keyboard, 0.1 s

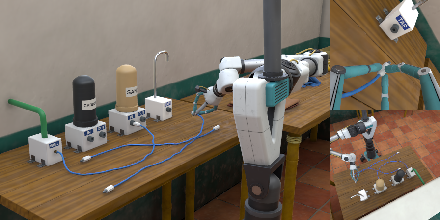R 140 695 2098, -41 65 63, 55 -38 75, 10, tips 0 -14 198, 5 3 196, -13 7 198. Camera 758, 0 31 95, 100 0 0

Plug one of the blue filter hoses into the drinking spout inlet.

> a12 f1 w5 q4 x10
